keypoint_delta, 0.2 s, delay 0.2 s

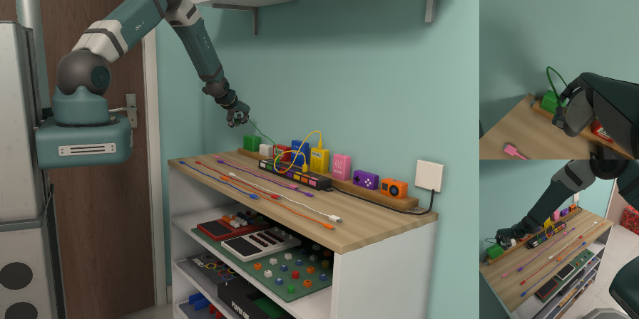R -8 252 1538, -9 90 42, 82 -17 55, 0, tips 14 37 105, 19 56 108, 6 45 63. Base. Camera 376, 0 24 97, 100 -1 0

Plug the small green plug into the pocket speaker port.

R459483421514509477512508480t508525483i506476482m500500500 B500500500
